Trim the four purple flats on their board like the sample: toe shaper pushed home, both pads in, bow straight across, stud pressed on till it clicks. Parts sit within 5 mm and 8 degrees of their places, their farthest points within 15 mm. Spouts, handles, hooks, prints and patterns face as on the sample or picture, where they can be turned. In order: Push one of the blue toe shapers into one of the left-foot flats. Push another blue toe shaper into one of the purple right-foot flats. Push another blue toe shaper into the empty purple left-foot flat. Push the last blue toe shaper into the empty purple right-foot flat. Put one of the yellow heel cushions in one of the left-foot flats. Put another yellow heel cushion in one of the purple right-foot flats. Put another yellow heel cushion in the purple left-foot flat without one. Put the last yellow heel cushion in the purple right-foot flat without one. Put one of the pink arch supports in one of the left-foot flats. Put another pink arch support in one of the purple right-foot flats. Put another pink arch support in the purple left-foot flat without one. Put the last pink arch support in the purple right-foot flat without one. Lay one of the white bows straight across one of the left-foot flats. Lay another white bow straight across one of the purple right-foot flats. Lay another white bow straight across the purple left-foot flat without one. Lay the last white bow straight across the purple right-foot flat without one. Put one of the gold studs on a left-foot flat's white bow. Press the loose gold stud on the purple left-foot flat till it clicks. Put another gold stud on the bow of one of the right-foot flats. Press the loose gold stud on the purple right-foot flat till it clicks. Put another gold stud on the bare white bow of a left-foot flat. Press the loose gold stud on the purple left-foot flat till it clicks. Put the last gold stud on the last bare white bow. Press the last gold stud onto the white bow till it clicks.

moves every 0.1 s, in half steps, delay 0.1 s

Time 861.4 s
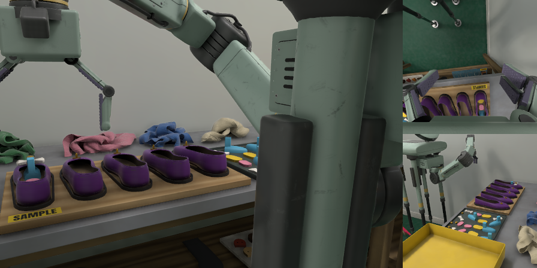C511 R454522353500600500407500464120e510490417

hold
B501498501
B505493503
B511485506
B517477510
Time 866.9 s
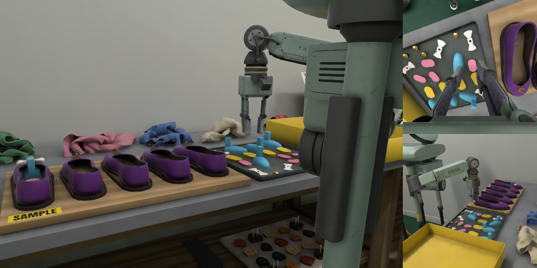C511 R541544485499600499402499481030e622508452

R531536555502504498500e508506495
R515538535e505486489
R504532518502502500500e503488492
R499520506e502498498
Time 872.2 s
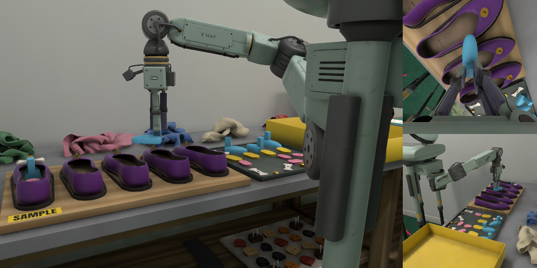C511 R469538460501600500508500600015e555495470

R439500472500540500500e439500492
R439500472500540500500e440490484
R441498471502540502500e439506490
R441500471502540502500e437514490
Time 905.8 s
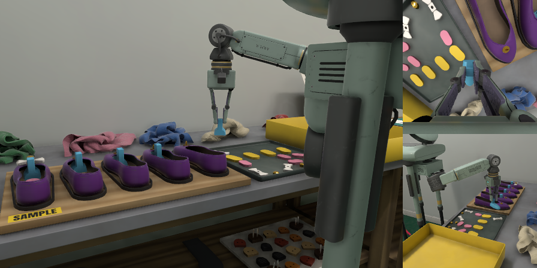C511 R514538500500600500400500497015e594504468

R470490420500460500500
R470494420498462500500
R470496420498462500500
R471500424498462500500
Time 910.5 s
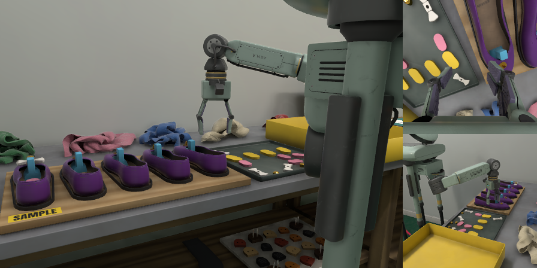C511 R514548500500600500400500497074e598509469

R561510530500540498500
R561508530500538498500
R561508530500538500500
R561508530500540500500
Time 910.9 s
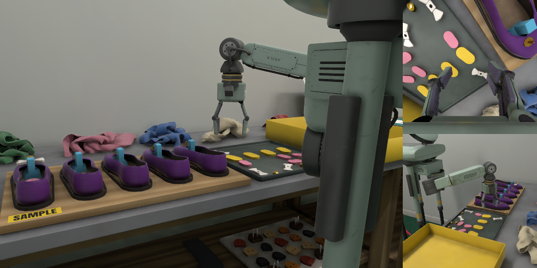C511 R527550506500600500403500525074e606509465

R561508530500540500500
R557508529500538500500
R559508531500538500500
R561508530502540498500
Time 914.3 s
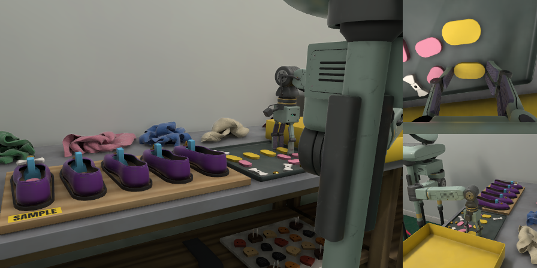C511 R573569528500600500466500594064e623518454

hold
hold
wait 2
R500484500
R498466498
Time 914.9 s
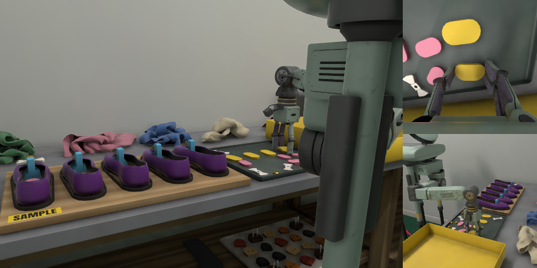C511 R573569528500600500466500594061e623517454

R487450491
R474446482502500500500
R450456465504498502500
R429468446506498501500
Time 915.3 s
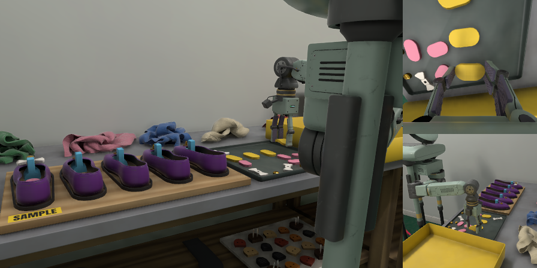C511 R569559526500600501466499594061e622512453

R412478436506498503500
R409478434506498503500
R407478432506496503500
R407478432506496503500
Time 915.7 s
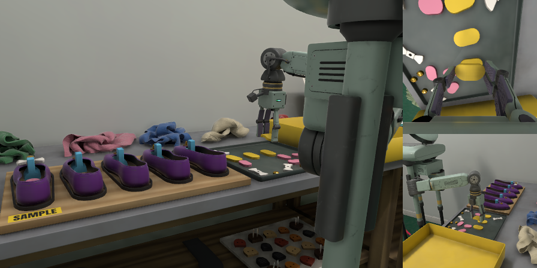C511 R552554513498600506465494593061e621508453

R407480432506496503500
R407478434506498503500
R405478433506496503500
R407478434506496503500e460484524
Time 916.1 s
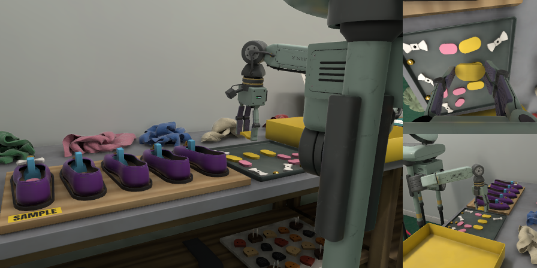C511 R532550499496599511463488592061e615502455

R409480434507496505500e455500532
R407480434507498505500e445494533
R407480432506498503500e435496538
R407482432506496503500e426500541
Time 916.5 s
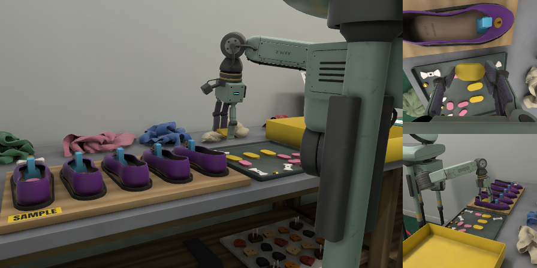C511 R513546486493598516461482590061e603500462

R407490432506496503500e423494535
R407498434506496503500e418484526
R405500433506496503500e406498531
R407502434507496505500e404504527
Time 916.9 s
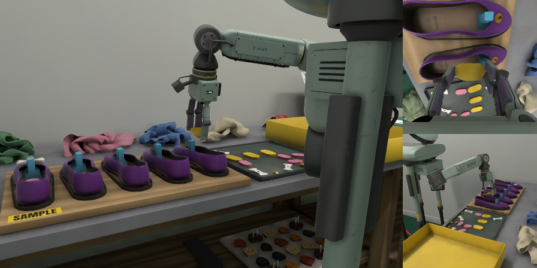C511 R494544471491597521459477588061e585499469

R409502434507496505500e401496519
R407500430507496505500e389504517
R407500432506498503500e390504510
R407502434506498503500e391490494
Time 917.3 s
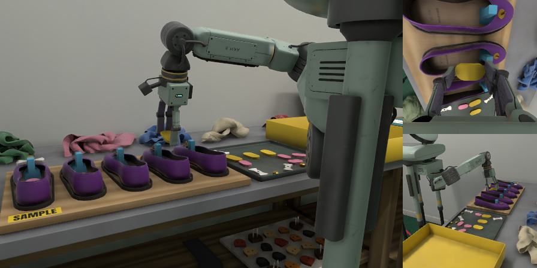C511 R475544457488596526457472586061e563499473

R405502433507496505500e392480482
R407500430507496505500e390498482
R405502431507496505500e384516481
R405502433507496505500e387510471
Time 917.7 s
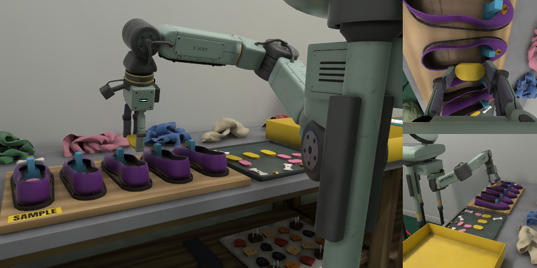C511 R455544443485594530457467584061e539498469

R409502434507496505500e400496459
R414500438507496505500e407492455
R434510458506498503500
R454520478504498504500
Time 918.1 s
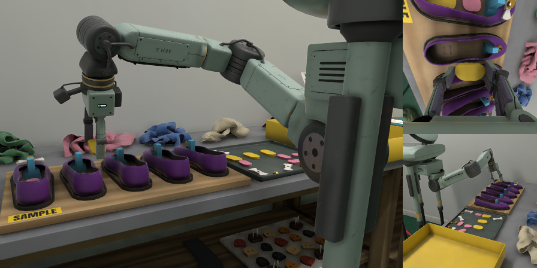C511 R437545430482592534456462581061e520498460

R478528500
R493528513
R501518512
R501506506
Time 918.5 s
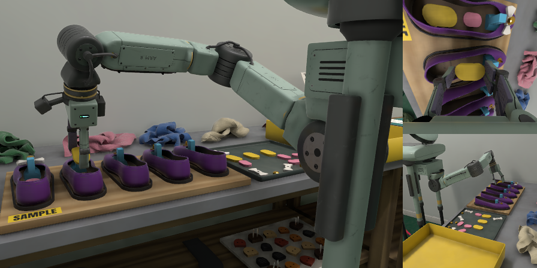C511 R433550430481592535456460580061e519500461

hold
hold
hold
R502510500
R502522500
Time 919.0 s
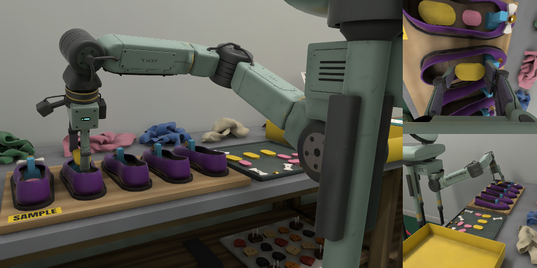C511 R433551431481592535456460580061e519500461

R502530500
R500532500
R500530500
R500526500
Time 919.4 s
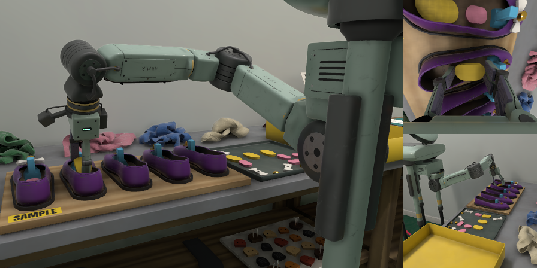C511 R433557431481592535456460580061e518503462

R500514500
R500504500500500500507
hold
hold
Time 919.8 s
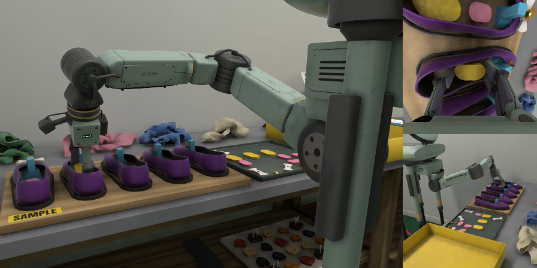C511 R433559431481592535456460580067e518504462

hold
hold
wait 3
R500488500
R498480504500500500509
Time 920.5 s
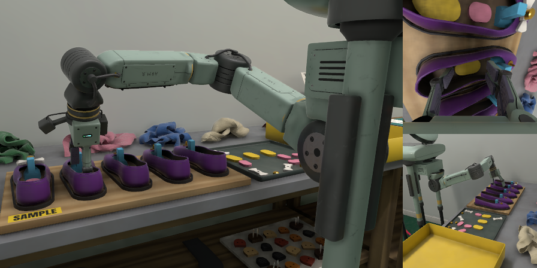C511 R433559431481592535456460580068e518503462

R491480515498500500500
R485490530498500498518
R474500547496500498500
R465506560496500496516
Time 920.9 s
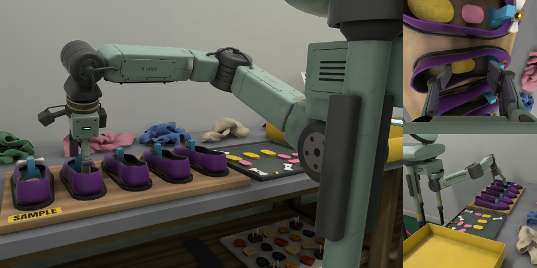C511 R431556435481592534455461581083e519503462

R462510568496500496500
R464510564496498498514
R473506551496500500500
R481504534498500500512
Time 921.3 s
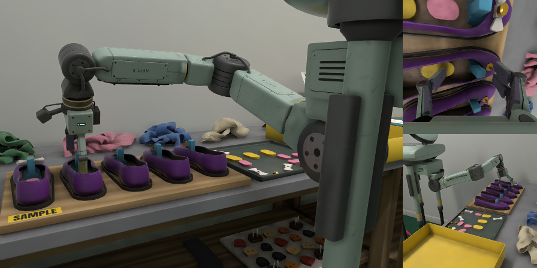C511 R423557448483594530454465582101e517507463

R490502517
hold
hold
R500500502
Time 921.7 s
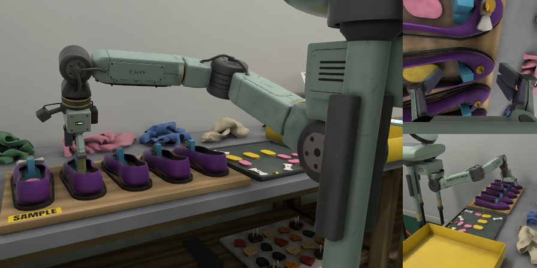C511 R422558451483594530454466582110e517507463

R495500511
R490502521
R490508519
R493514511
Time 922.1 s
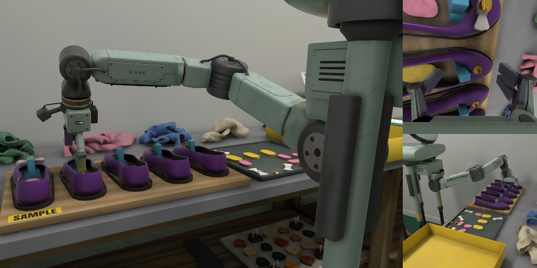C511 R420558454483594530454466582110e516508463

R496516504
R498514500
R500510498
R502504496
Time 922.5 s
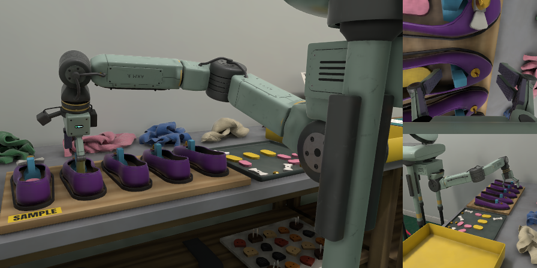C511 R420561455483594530454466582110e516509463

R507500489
R510500483
R514500477
R515500472
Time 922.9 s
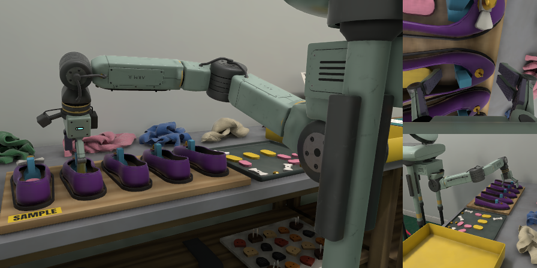C511 R421561452483594530454465582110e517509463

R517500470
R517500470
R514500475
R510500479
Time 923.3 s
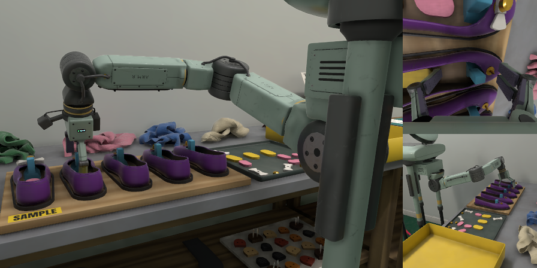C511 R425561446483594530454465582110e518508463

R507500487
hold
hold
hold
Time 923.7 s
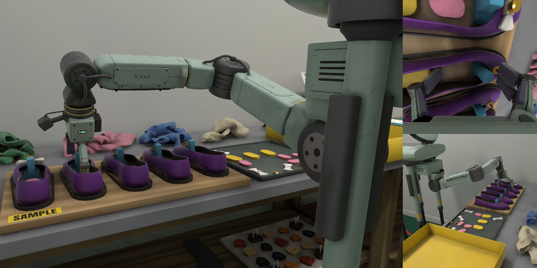C511 R426561444483594530454465582110e518508463

R498484502e498502498
R496464504
R501438506
R509426507498500498464
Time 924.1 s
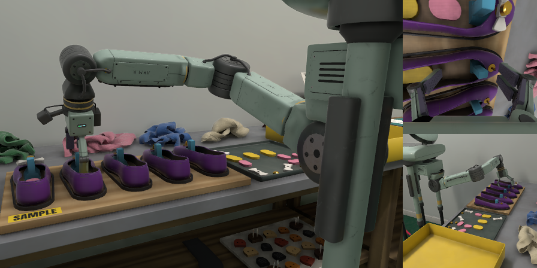C511 R425555445483594530454466582110e518506463

R530436517
R551458529496498498500
R574480543496498496500
R591492554493498495500
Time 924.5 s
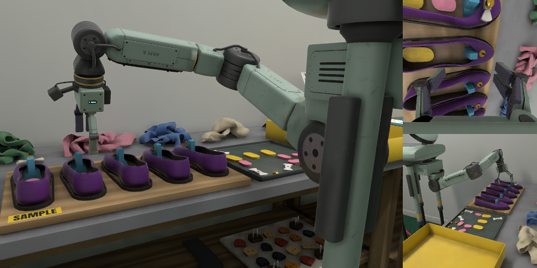C511 R435545450484595528453468582090e528501466

R598500555491500495500
R600502557491500495500
R602502557491498495500
R600502557491498495500e597524525
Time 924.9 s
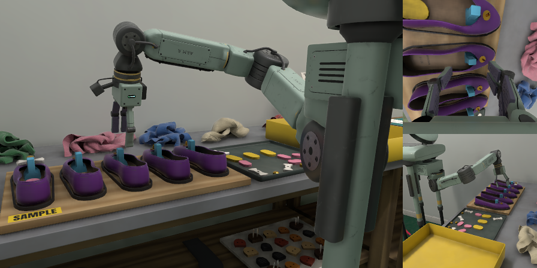C511 R456544462486597522451474583074e549503473

R600502557491498495500
R600502557493498493500
R602502557493500493500
R600500557493500495500
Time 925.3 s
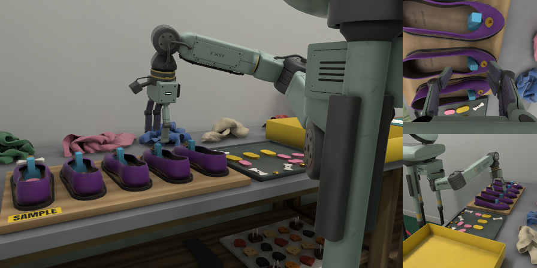C511 R476545473490598517450480584074e569508476

R600502557491498495500e593504487
R600500557491498493500e592492479
R602502557491500493500e586500478
R600504557493500495500e578506477
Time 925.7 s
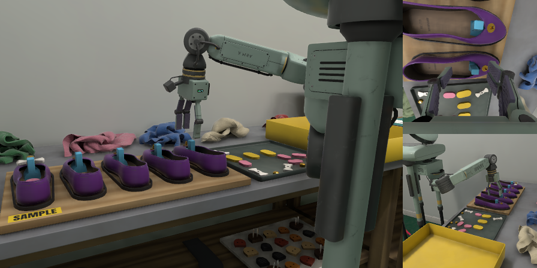C511 R497545485493599511448487584074e588509472

R600510557493498495500e577494469
R600514557493498495500e571492467
R595520553491498495500
R598530555491498495500
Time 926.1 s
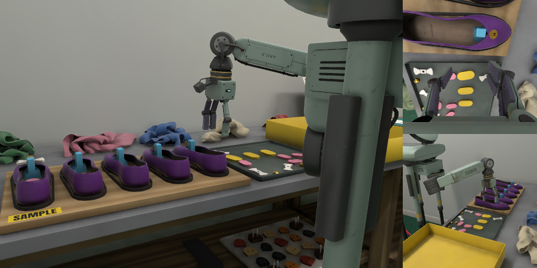C511 R517548496496600506447493584074e603509466

R595534553493498495500e551500469
R591536552493500495500e545490468
R579538545495500494500e534504479
R560542535
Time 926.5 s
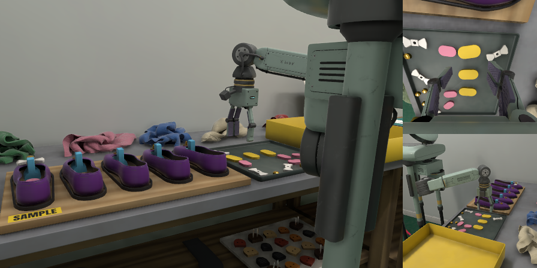C511 R536555507499600501446499584074e613511461

R540540522498500496500
R523534514500500498500
R509520507
R502508502
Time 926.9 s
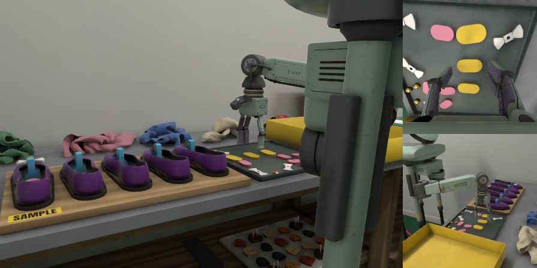C511 R542562510500600500446500584074e616515460

R500500500500500500500
hold
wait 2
R500510498
R500522498500498500500
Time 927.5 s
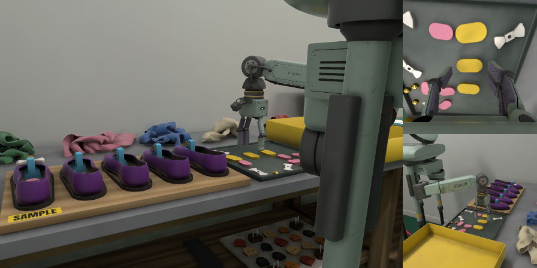C511 R542563510500600500446500584074e616515460

R500530498
R500530500
R500522500
R500514500500500500487
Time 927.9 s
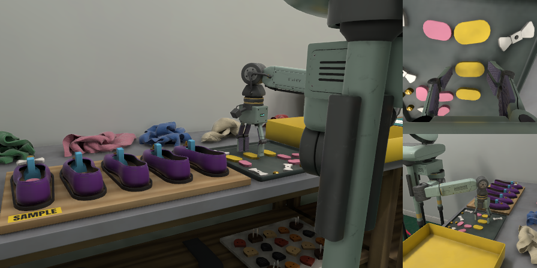C511 R542568510500600500445500583074e616518460

R500508500
R500504500
hold
hold
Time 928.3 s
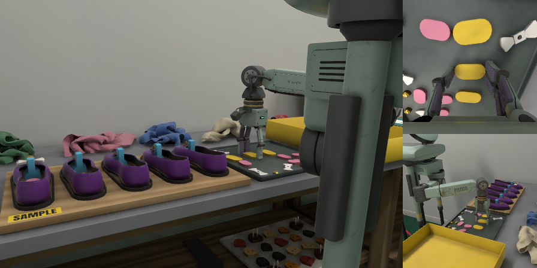C511 R542569510500600500445500583062e616519460

R500500500500500500497
hold
R500498500
R500484500
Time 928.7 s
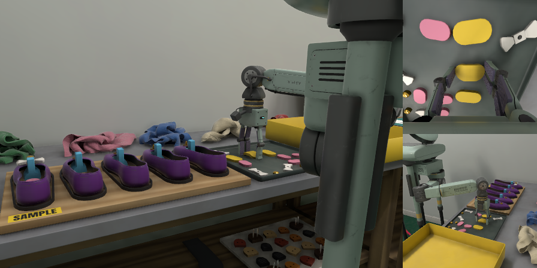C511 R542569510500600500445500583060e617519460

R498466500
R489450491502500502500
R476440480
R454444462506500503500
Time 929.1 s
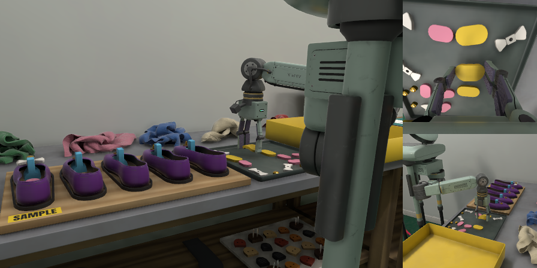C511 R539560508499600501445499583060e615514460

R433456446509502505500
R420462435509502505500
R419464433509502505500
R419462433509502507500
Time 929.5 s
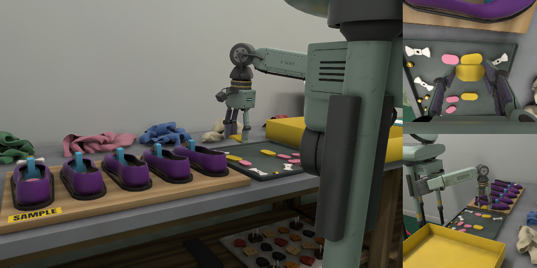C511 R524551496496600508446491584060e610507461

R417464431509502507500
R417466431509502507500
R415474432511502507500
R413484430511502507500e438494528
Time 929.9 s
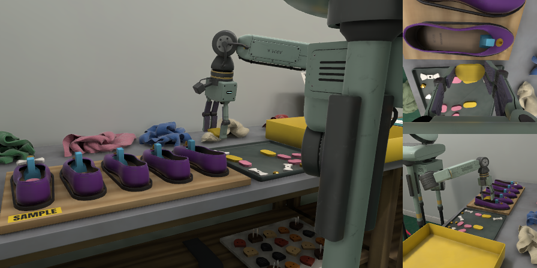C511 R507545482492599515448483584060e601500463

R411494428509502507500e429502533
R413502430509502507500e419510536
R415502430511502507500e412504530
R413502428511502507500e408492521
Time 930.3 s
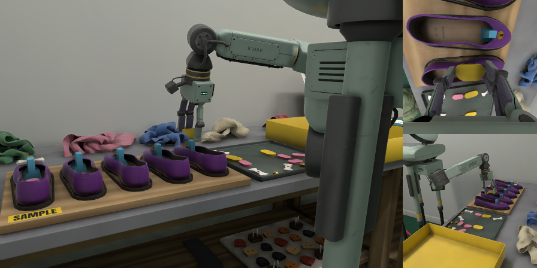C511 R489544467487597523451474583060e584501470

R413502430509502507500e401494515
R413500430509502507500e393500512
R413502428509502507500e390492502
R415502430511502507500e393482490
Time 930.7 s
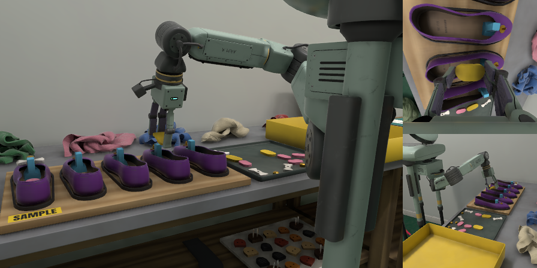C511 R471544452484594529453467582060e562499472

R422502437511502507500e395502492
R438512456507500505500e415520496
R456522476504500504500
R480528500
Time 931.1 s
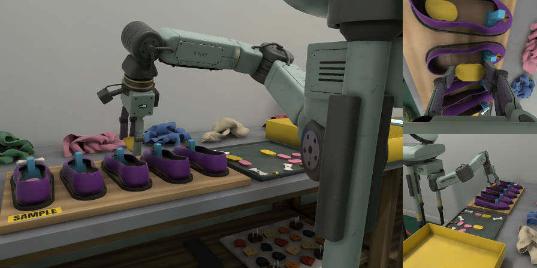C511 R457547442481592535455460580060e544500471

R493526511
R501520512
hold
hold
